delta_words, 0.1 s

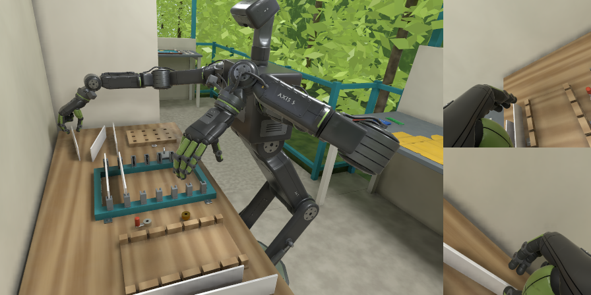R -608 501 1134, 0 100 0, -87 0 -50, 23, tips 15 28 124, 24 66 125, 7 66 126, -10 40 66, -22 40 59. L -31 327 588, 0 100 0, 80 0 60, 96, tips 15 12 123, 21 -106 124, 4 -106 125, -13 -107 122, -28 -104 102. Base. Camera 1434, 3 43 90, 100 -7 0

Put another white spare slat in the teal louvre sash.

R right 1 down 14 near 1 ccw 1 open 1t500500500i500500500m500500500r500500500l500500500 L right 0
